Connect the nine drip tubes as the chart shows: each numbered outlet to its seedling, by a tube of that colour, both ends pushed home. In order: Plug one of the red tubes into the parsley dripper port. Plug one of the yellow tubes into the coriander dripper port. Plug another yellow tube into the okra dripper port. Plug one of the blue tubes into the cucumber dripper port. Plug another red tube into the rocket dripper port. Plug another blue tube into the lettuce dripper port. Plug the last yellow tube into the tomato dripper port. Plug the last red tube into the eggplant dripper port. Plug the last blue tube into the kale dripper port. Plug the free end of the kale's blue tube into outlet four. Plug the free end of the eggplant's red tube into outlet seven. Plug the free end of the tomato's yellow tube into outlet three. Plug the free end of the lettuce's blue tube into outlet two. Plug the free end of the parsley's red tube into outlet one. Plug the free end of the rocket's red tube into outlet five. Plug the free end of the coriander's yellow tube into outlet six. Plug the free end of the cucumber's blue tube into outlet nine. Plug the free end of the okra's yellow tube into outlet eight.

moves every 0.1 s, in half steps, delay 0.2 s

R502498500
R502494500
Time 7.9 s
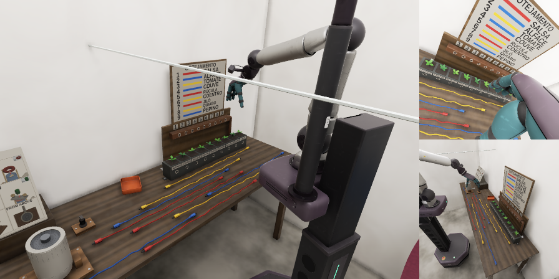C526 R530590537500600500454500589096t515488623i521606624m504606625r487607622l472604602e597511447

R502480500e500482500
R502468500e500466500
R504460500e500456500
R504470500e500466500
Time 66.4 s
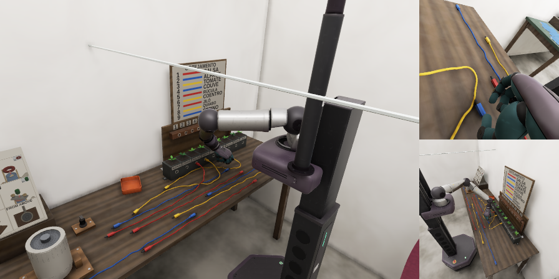C526 R526700577504598519598500480011t518529606i518565608m507543574r490541566l479539560e502601497

R496514482510566495500e512528543
R497512484508556495500
R499510488506544495500
R499506492504528498500
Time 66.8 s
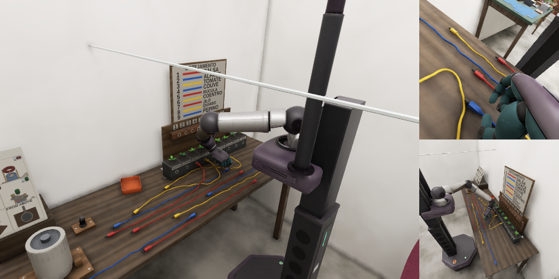C526 R526702574516596522582500443011t518529606i518565608m507543574r490541566l479539560e504605504

R499502494502516500500
hold
R502500498500504500500
hold
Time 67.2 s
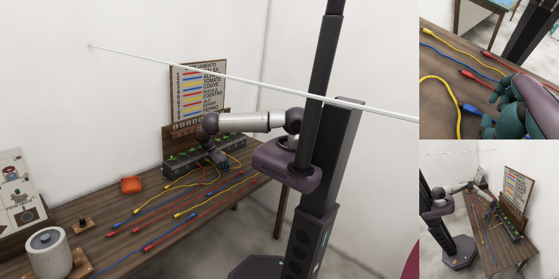C526 R525703572521595521571500430011t518529606i518565608m507543574r490541566l479539560e505606507

R504500500500500500500
hold
R502498500
hold
hold
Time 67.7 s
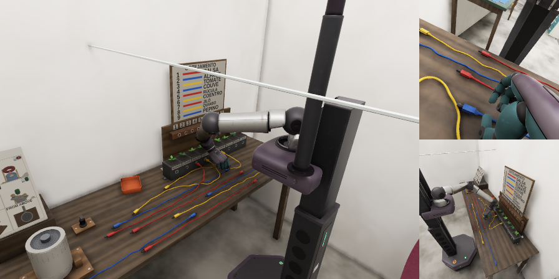C526 R525703572521595521571500429011t518529606i518565608m507543574r490541566l479539560e505606507

R504498502
hold
hold
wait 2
R509508507
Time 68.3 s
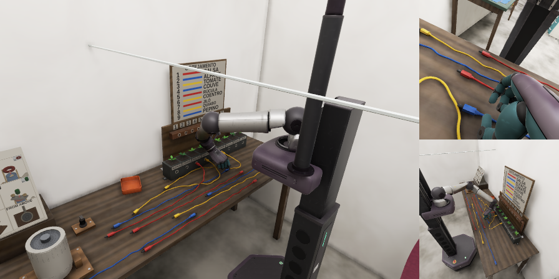C526 R525703572521595521571500429011t518529606i518565608m507543574r490541566l479539560e505606507

R515518513500498500500
R524530520500496500500
R526538522500494500500
R522538518
R515534511
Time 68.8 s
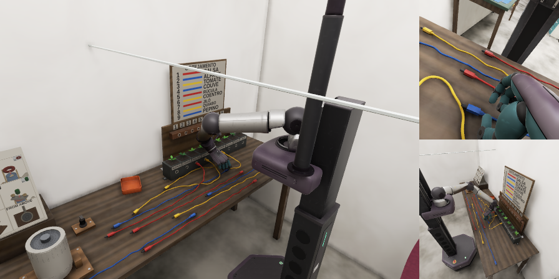C526 R528707575521595521572500430011t518529606i518565608m507543574r490541566l479539560e506610510

R509528505
R506522503
R504514502
hold
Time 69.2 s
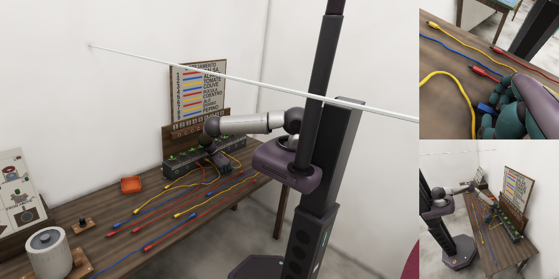C526 R530713576521595522573500431011t518529606i518565608m507543574r490541566l479539560e508613512

R502502500
Rt500505500i501495500
hold
Ri501495500
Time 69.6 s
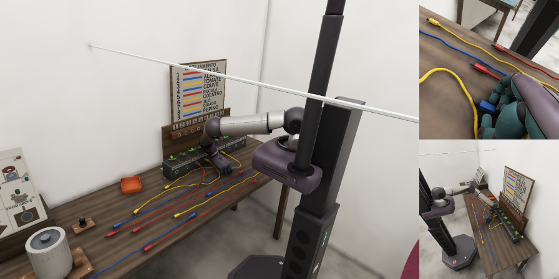C526 R530714577521595522573500431011t518529606i518565608m507543574r490541566l479539560e508614512

Ri500495500
Rt500501499i500496498r500500499
Rt501510494i502488493m500500497r500500497l500500498
Rt502519488i504482487l501500497
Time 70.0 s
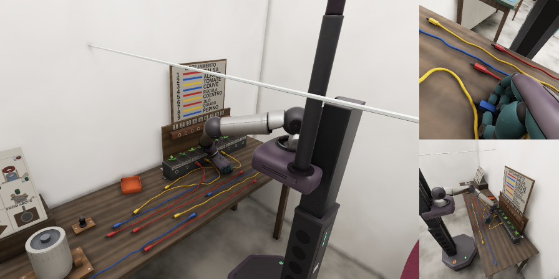C526 R530714577521595522573500431004t518533607i518560609m507543574r490541566l479539560e508614512

Rt502521487i504481487m500500497r500500497
Rt502522487i504480487m500500497r500500497l501501497
Rt503521488m500500497r500500497
Rm500500497r500500497l500500498
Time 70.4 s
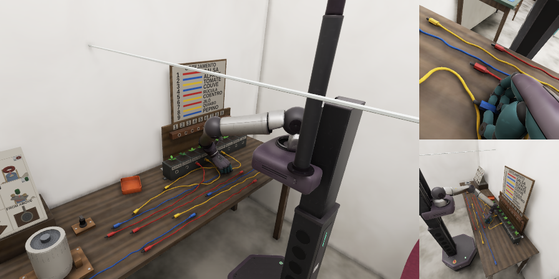C526 R530714577521595522573500431001t518535605i519558606m507543571r490540563l479539557e508614512

Rm500500497r500500497l500500498
hold
Ri504479486m500500497r500501497l500501498
hold
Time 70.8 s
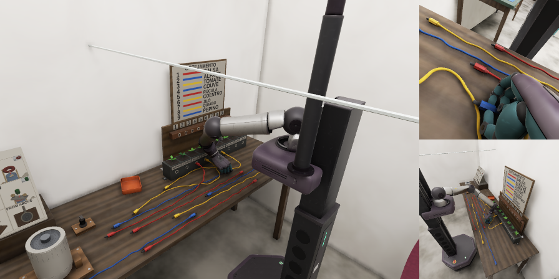C526 R530714577521595522573500431000t518535605i519558607m507543566r490540559l479540553e508614512

hold
R502482500500498500500m500501498r500501498l500501498
R504464502500494500500
R507442509502482500500
R514430521502470500500m500501499r499502499e480464460
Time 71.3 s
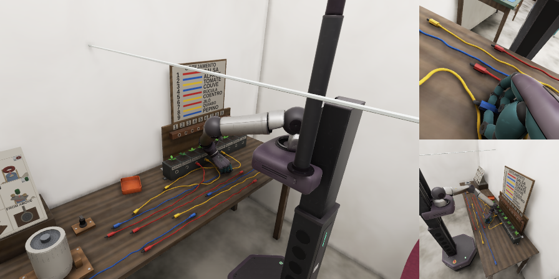C526 R530712577520595522573500432001t518535605i519558607m507544564r490542556l478541551e507612512

R522420544504454498500
R534418565504444498500
R542422584506438497500
R549430594506436497500
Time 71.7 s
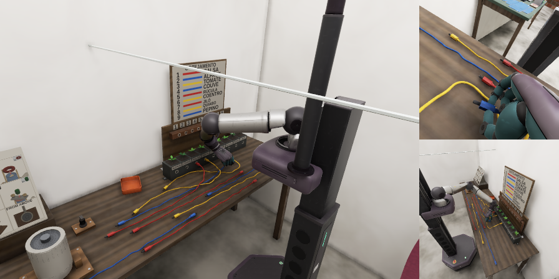C526 R533699583515595528587500451002t518535605i519558607m507545563r490543556l478541551e504606505

R555450597506434497500
R562468601506432497500
R570490602506432497500
R574504604506432499500
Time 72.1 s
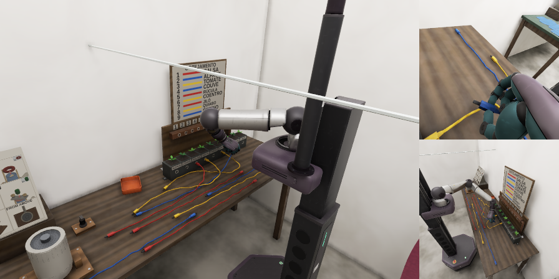C526 R542690600504594534599500488002t518535605i519558607m507545563r490543556l478541551e504600506

R578518601508432499500
R580530601506434501500
R577538597506434501500
R569542594506436503500
